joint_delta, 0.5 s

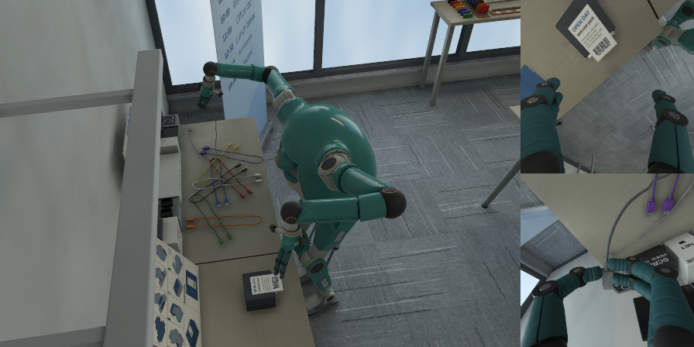R joints -19 74 54 101 73 -95 -54, 306 -662 935, 18 -20 -96, 70 72 -1, 8, tips 0 -15 130, 12 8 130, -12 13 131. L joints 83 122 -60 126 -68 82 -122, 331 422 995, 1 1 -100, -86 -51 -1, 126, tips 0 75 145, 12 -74 147, -12 -74 147. Torso joints 431. Base. Camera 741 1295 2312, -25 -68 -69, -92 38 -5

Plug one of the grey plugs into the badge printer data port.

R502400730520638521029492t500512494i500492496m500489495 B500500500
